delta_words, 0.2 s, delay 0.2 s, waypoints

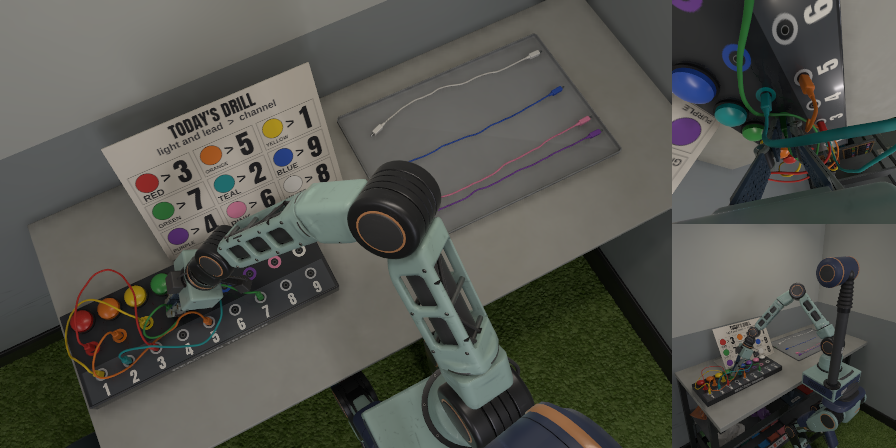R -328 1107 238, -50 86 -13, 25 0 -97, 11. Base. Camera 1178, -1 94 35, 100 1 0

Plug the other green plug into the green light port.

R up 2 away 1 open 11 B500500500
